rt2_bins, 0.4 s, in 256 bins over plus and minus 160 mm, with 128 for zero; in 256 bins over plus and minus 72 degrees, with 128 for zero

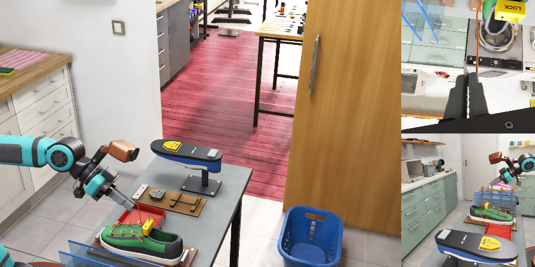R 502 141 1094, 80 15 -57, -36 89 -27, 5. Camera 1139 -560 1851, -44 75 -50, 86 50 0

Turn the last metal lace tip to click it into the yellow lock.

0 128 152 95 149 120 115 255
